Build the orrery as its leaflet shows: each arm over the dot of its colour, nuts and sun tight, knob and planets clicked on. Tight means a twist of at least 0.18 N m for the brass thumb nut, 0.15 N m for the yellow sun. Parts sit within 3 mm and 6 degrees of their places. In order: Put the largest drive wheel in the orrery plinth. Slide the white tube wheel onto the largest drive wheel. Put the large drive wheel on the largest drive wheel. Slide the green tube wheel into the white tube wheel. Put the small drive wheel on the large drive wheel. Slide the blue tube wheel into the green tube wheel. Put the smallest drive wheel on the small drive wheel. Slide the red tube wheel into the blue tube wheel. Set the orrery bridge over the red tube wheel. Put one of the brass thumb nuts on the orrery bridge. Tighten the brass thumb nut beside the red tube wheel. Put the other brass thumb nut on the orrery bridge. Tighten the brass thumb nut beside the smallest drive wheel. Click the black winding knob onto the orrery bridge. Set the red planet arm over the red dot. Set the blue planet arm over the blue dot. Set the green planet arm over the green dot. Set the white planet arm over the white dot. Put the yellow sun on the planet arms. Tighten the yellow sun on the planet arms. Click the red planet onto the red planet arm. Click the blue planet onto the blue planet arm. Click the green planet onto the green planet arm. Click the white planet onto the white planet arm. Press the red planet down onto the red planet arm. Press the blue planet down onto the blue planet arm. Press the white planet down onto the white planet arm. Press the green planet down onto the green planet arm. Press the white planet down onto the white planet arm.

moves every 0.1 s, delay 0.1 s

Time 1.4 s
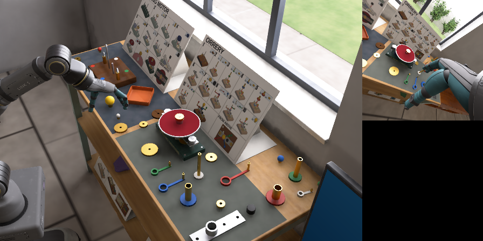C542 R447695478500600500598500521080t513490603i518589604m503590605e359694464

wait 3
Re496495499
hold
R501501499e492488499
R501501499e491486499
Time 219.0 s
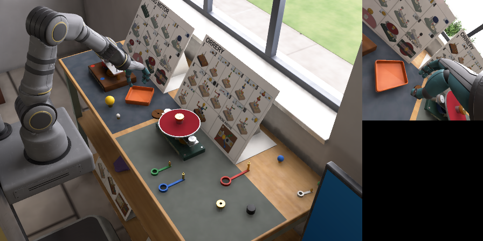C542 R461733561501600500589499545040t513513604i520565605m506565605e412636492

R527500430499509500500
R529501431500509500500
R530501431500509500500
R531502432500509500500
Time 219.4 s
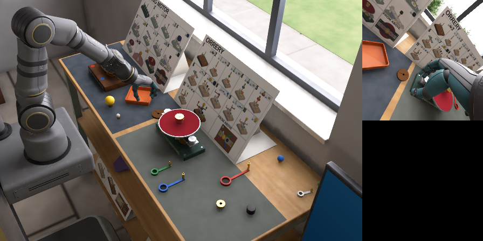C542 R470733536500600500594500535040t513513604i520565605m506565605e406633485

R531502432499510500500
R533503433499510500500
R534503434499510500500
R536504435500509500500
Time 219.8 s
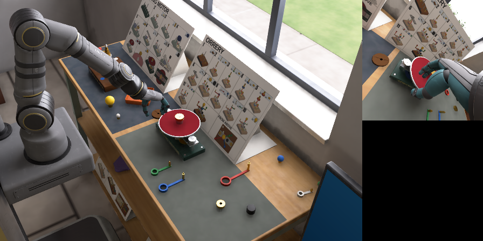C542 R480734514500600500597500525040t513513604i520565605m506565605e405633481

R536504435500509500500
R537504435500509500500
R539504435500509500500
R540505436500509500500
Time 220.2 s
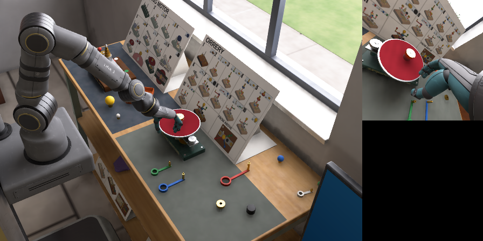C542 R492736494500600500599500515040t513513604i520565605m506565605e411634477

R541506436500509500500
R541507437500509500500
R542508438500509500500
R543510439500509500500
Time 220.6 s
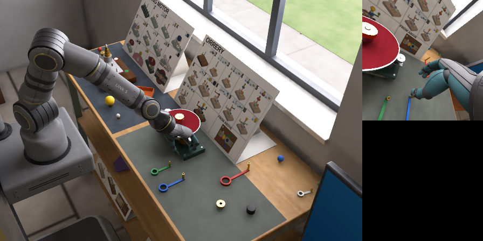C542 R505738474499600500600501505040t513513604i520565605m506565605e420638465

R543513440499509499500
R544516442499509499500
R544519444499509499500
R543524447500508500500
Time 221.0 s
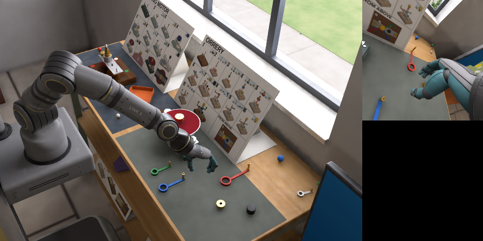C542 R518742455500600500600500496040t513513604i520565605m506565605e429647453

R540528452500508500500
R531531464
R521529476499504499500
R511521489
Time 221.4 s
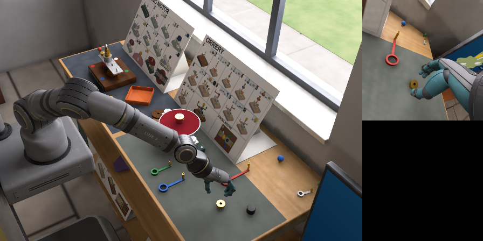C542 R530751441499600501599501488040t513513604i520565605m506566605e438660444

R505511496
hold
hold
hold
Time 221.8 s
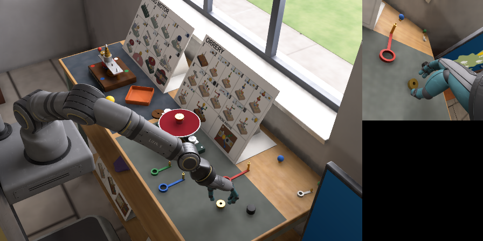C542 R532755439500600500599500487040t513513604i520565605m506565605e441665444

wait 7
R500500501
hold
hold
hold
hold
hold
hold
R500506500
R500513500
R500518500
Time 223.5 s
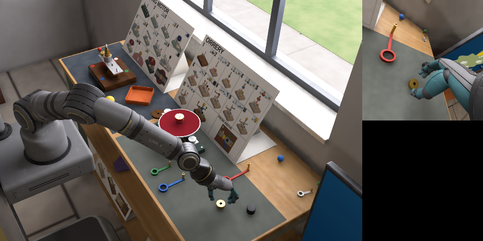C542 R532755439500600500599500487040t513513604i520565605m506566605e441665444

R500517500t500504500i500497500m499498500
R500513501t500506500i500495500m499496500
R500507500i500495500m500496500
Rt500505500i500495500m500496500
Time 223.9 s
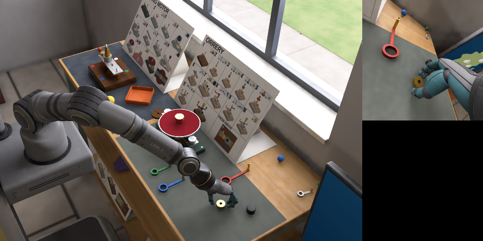C542 R532761439500600500599500487034t513516604i520563605m505564605e443667445

Rt500504500i500495500m500496500
Rt500504500i500495500m500496500
Rt500504500i500495500m500496500
Rt500499500i500499500m500496501
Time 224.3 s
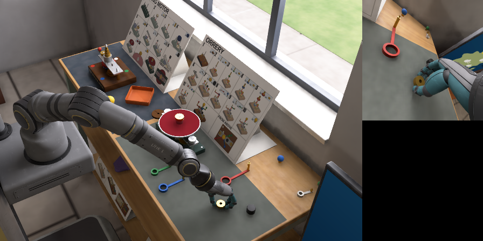C542 R532762439500600500599500487024t513521605i520557606m505559605e443668445

Rt500499500m500496501
Rm500495500
Rt501507499i499496499m500499499
Rt501512497i499494498m500498498
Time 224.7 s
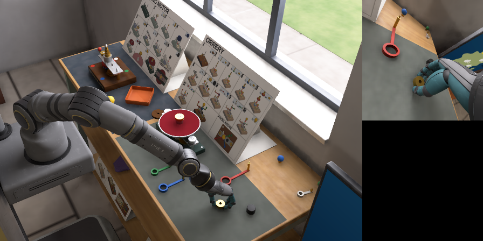C542 R532761439500600500599500487023t513520605i520556606m505555606e443668445

Rt501509498i500496499m500500499
R500495501t501509498i500495499m500497499
R499485502t501510498i499494499
R492473509500498500500
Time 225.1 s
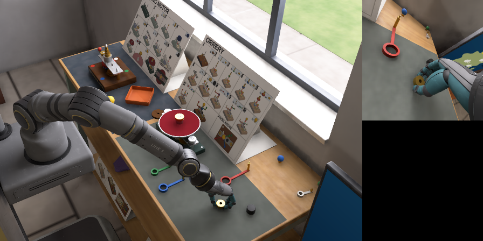C542 R532761439500600500599500487021t513522604i521556605m505556605e443668445

R482462520500494500500i499493498m500496498
R471460532500491500500
R463462543500488500500t501512497i499492498m500495498
R458469549500486501500t501513496
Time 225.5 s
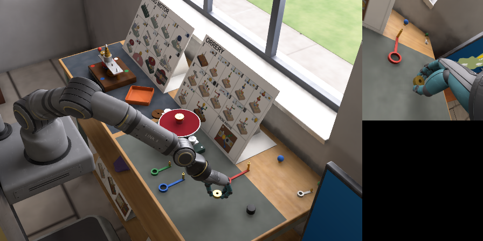C542 R528752443500600500600500491020t513522605i521555605m505555605e438659446

R455474553500485501500t502514496i498492498
R454479555500484501500
R454483557500484501500m499495498
R454486558500484501500
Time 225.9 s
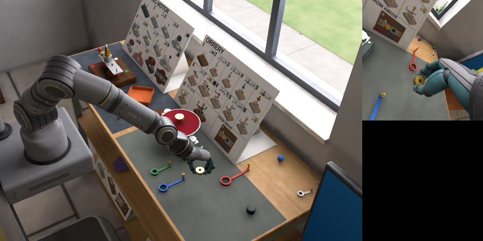C542 R514742459501600500600499507020t512523604i520555606m506555605e427647450

R454488559501484501500
R455489560501483501500
R456490560501483501500
R457491561500483501500
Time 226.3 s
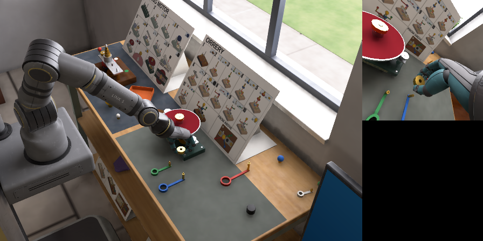C542 R500738477501600500597500524020t512523604i520556606m505555605e417639456

R458493562500483501500
R459494562500484501500
R460495563501484501500
R460495563501484500500
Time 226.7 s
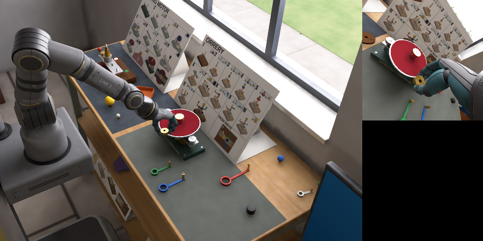C542 R486735497500600499591500541020t512523604i520556606m505555605e410635462

R461495564501483500500
R462496564500483500500
R463496565500483501500
R464497564500484501500
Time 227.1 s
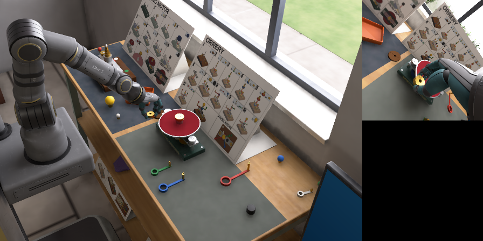C542 R474734517501600500582500557020t512523604i520556606m505555605e406633469

R466497562501484501500
R469498559501485500500
R472498555501486500500e507501519
R475499552501487500500e511503517
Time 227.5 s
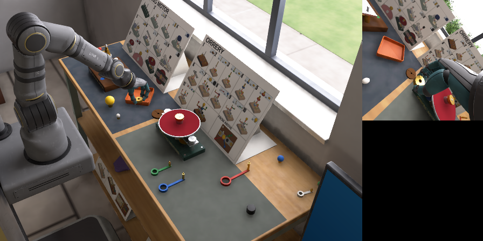C542 R463733537500600499571501570020t512523604i520556606m505555605e405633476

R474500554501487500500e516504517
R473501559501486500500e520507521
R471501564500485500500e523509526
R470501567500484500500e525512530
